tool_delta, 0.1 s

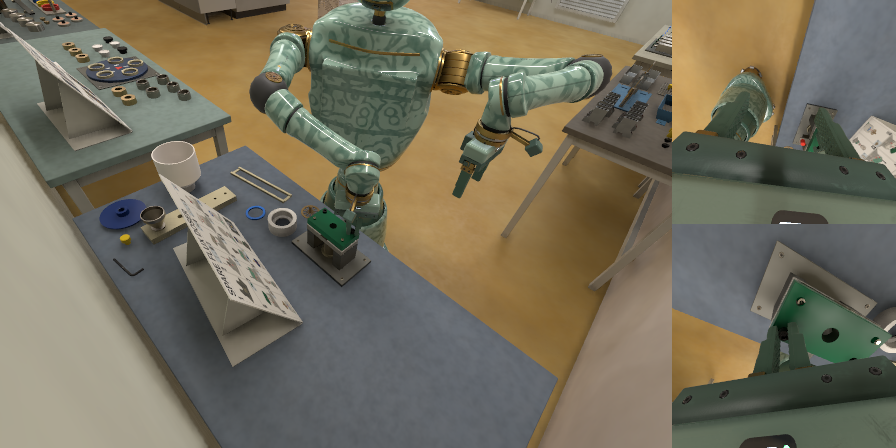R 93 656 601, 0 100 0, -100 0 8, 12. L 343 464 590, 0 100 0, -70 0 -71, 81. Base. Camera 792, 5 73 69, 100 -7 0

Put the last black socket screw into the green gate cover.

R500500501500500558488 L500500500 B500500500
